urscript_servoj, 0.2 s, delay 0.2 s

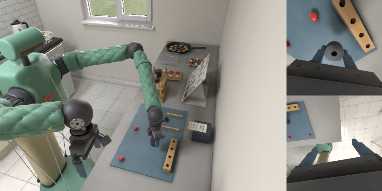R joints -14 124 24 107 123 -86 27, 653 -489 1311, 0 0 -100, 0 -100 0, 110. L joints 102 15 -114 88 -77 69 98, 814 -75 957, 0 0 -100, 50 -87 1, 55. Torso joints 690. Base. Camera 935 -865 1900, -18 78 -60, 98 21 -3
servoj([-0.2450, 2.1650, 0.4119, 1.8612, 2.1479, -1.5042, 0.4696]) # right
rq_move(0) # right
servoj([1.7840, 0.2689, -1.9941, 1.5399, -1.3494, 1.2080, 1.7139]) # left
rq_move(128) # left
set_torso([0.690])
set_base([0.000, 0.000, 0.0000])

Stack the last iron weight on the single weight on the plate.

servoj([-0.2446, 2.1646, 0.4115, 1.8604, 2.1477, -1.5052, 0.4687]) # right
servoj([1.8523, 0.4508, -2.0171, 1.6856, -1.3490, 1.2235, 1.6661]) # left
rq_move(147) # left
set_base([0.000, 0.000, 0.0001])
